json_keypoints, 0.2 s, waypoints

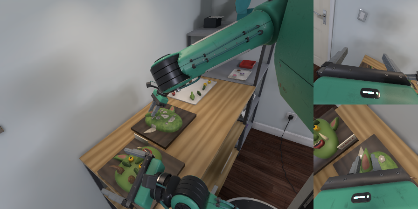R 590 -378 123, 51 30 -81, 51 -86 0, 33. L 576 94 284, 95 -29 -7, -27 -93 23, 110. Base. Camera 374 339 688, 20 -80 -57, -98 -16 -13
{"right": {"points": [528.8, -413.7, 219.2, 576.6, -354.9, 122.4, 603.7, -400.6, 122.6]}, "left": {"points": [461.7, 129.1, 293.0, 558.4, 33.0, 299.3, 593.7, 154.5, 269.5]}, "base": [0.0, 0.0, 0.000]}

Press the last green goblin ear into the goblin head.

{"right": {"points": [545.6, -381.7, 197.8, 599.9, -334.3, 101.4, 610.9, -351.0, 101.4]}, "left": {"points": [461.8, 129.2, 293.2, 558.4, 33.0, 299.3, 593.8, 154.5, 269.7]}}
